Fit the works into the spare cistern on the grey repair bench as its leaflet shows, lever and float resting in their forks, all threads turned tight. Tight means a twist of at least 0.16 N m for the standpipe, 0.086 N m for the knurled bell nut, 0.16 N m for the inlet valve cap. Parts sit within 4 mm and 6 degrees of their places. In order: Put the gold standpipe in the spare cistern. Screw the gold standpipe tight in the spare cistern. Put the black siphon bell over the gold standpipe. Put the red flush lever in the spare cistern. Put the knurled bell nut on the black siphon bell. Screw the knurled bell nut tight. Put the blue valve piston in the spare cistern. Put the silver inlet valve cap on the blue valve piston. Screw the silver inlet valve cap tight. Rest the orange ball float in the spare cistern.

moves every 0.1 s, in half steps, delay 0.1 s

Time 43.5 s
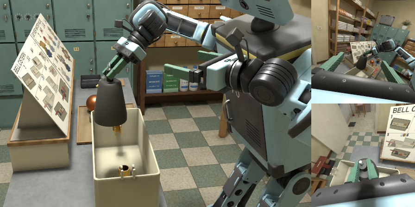C527 R465607496438566458444499583021e493577596 L518571438427508567567496574110e623599374

R547560401500476500500e484530425
R539576418500478500500e488538435
R534592434500478500500e489554449
R524590457500482502500e494554468
R515586477500488500500e497552478
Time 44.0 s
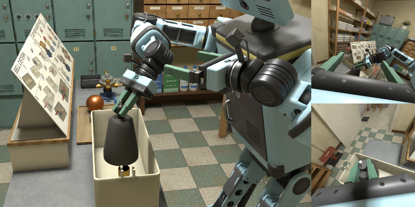C527 R476627470448566445427500569021e489588576 L518572438427508567567496574110e623599374

R508564492e497538490
R504546500e498528496
R500516504e500512500
Re502500502
R502492504
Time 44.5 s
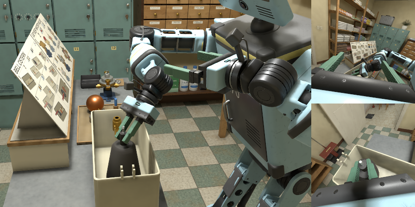C527 R478645466451566443424500565021e488598573 L518572438427508567567496574110e623599374

hold
hold
hold
hold
hold
hold
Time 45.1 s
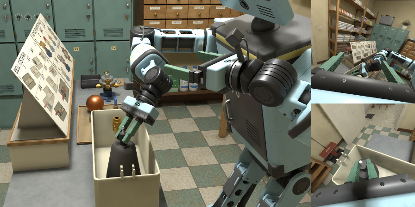C527 R478645466451566443424500565021e488598573 L518572438427508567567496574110e623599374

hold
R504490502498500502500
hold
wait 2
R502512504500500500500
R502530504
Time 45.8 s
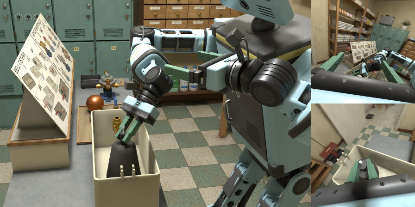C527 R478645466451566443424500565021e488598573 L518572438427508567567496574110e623599374

R502538504502500500500e500520494
R502526502e500512494
R504518502e502510496
R504512502e502510498
R502512502e502510498
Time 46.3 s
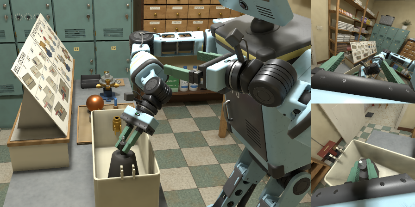C527 R478654467451567444424499565021e488603572 L518572438427508567567496574110e623599374

R502518504e502514498
R502520502e502516498
R504522502e502516498
R504512504e500508498
hold
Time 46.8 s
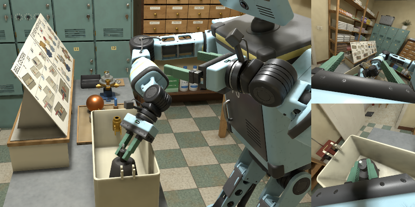C527 R478661467451566443424499565021e489608572 L518572438427508567567496574110e623599374

hold
hold
R500502500500500500511
hold
R502504502
